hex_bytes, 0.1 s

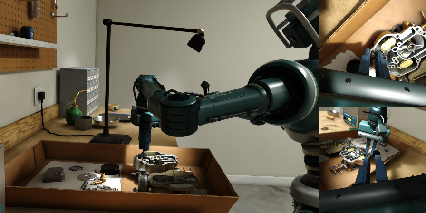R 89 186 1030, -71 21 -67, -68 -42 59, 12. L -36 282 909, 0 100 0, 63 0 -78, 12. Camera 368, 1 16 99, 100 -6 0

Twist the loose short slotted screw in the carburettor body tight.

800800800800800800E347FF8038048157F3549EAB
